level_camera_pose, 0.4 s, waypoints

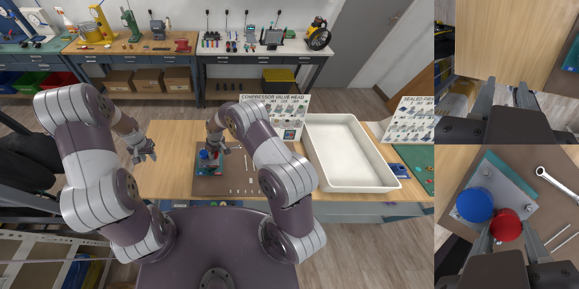R -9 716 437, 0 100 -1, 65 0 76, 49. L -317 646 373, 0 100 2, 100 0 4, 37. Base. Head 0 55. Camera 861, 0 82 57, 100 0 0
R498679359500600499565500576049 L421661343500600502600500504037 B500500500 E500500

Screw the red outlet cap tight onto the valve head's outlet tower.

R498679359499600499567501574064
